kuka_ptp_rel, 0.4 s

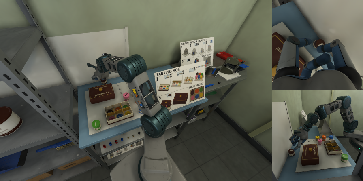R joints 31 -46 30 86 6 27 95, 793 38 107, 59 6 -80, 9 -100 -1, 58, tips 0 -39 157, 9 0 146, 0 38 157, 23 0 98. Torso joints 575. Base. Camera 27 125 672, 62 -33 -71, -47 -88 1

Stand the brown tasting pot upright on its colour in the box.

PTP_REL {A1 -4.65, A2 7.04, A3 7.67, A4 -10.66, A5 1.41, A6 4.54, A7 0.68}
GRIP(58.5)
SET_index({index_x -10.5, index_y 0.0, index_z -8.5})
